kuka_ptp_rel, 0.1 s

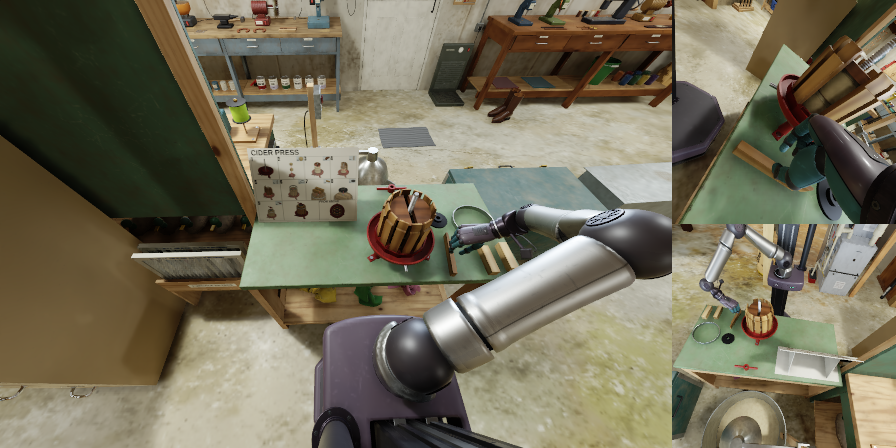R joints 68 59 26 79 9 75 -135, 394 -294 70, 1 9 -100, 14 99 9, 9, tips 15 29 124, 15 64 125, 7 43 74, -10 40 66, -21 39 59. Torso joints 696. Base. Camera 14 149 773, 59 -2 -81, -3 -100 0

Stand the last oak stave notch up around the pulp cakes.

PTP_REL {A1 -2.00, A2 1.04, A3 -0.27, A4 -2.77, A5 -0.23, A6 -0.21, A7 1.95}
GRIP(3.9)
SET_thumb({thumb_x 0.7, thumb_y 4.1, thumb_z -1.1})
SET_index({index_x 1.3, index_y -6.5, index_z -2.3})
SET_middle({middle_x 0.1, middle_y -0.1, middle_z -1.2})
